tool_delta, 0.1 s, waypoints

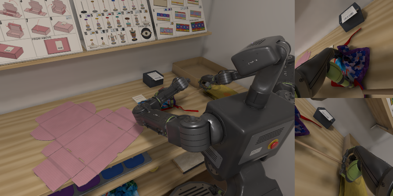R 389 640 1053, 1 95 31, -43 -28 86, 0, tips 18 37 106, 22 52 108, 7 45 63, -10 42 56, -22 42 51. L 130 700 972, -3 100 3, 72 4 -69, 96, tips 16 12 123, 21 -107 124, 4 -106 125, -12 -107 122, -28 -104 102. Base. Camera 1466, 1 57 82, 100 -2 0

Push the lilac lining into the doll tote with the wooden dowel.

R502574524492508484500t502508496i499493496m500500500r500500500l501499501 L479517501500499500499t499500500i500501500m500500500r500499500l500500499 B500500500
